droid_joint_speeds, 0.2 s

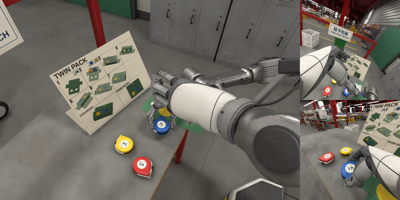R joints 47 21 -44 79 57 -49 38, 729 40 909, -20 56 -80, 94 34 0, 61, tips 12 13 134, 25 88 136, 7 92 136, -11 91 131. L joints 46 51 -7 129 60 -78 94, 632 178 1319, 22 -81 -54, -97 -23 -4, 104, tips 9 10 133, 25 -112 135, 6 -113 135, -11 -113 131. Torso joints 785. Base. Camera 583 493 1618, 26 -60 -75, -92 -40 0

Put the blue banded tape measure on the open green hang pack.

[-0.33, 0.10, 0.13, 0.40, -0.85, -0.07, 0.88, 0.56, 0.000, 0.000, 0.000, 0.000, 0.000, 0.000, 0.000, 0.000, 0.000, 0.000, 0.000, 0.000, 0.00, 0.00, 0.00, 0.00, 0.00, 0.00, 0.00, 0.00, 0.000, 0.000, 0.000, 0.000, 0.000, 0.000, 0.000, 0.000, 0.000, 0.000, 0.000, 0.000, 0.000, 0.000, 0.000, 0.00]
